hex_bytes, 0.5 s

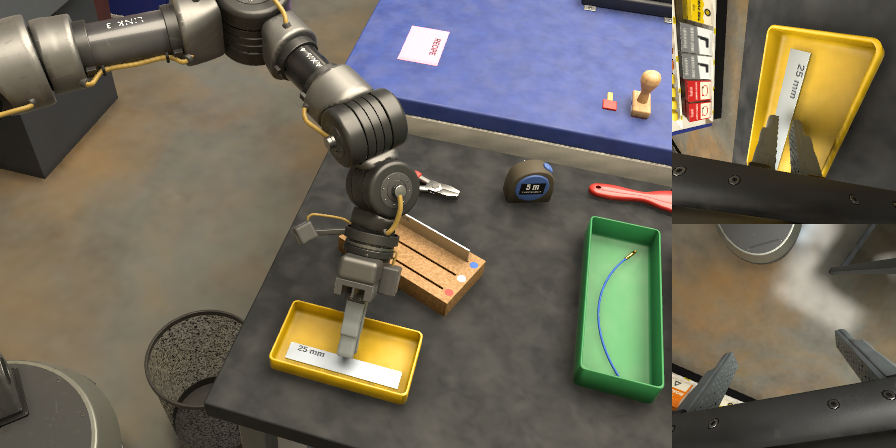R -451 479 272, 0 100 0, 88 0 47, 110. L 27 746 507, -19 77 -62, 23 64 73, 14. Camera 1622, 1 72 70, 100 -1 0

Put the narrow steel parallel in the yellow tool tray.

8008008008008008000007FD86A7A2800800800DF4
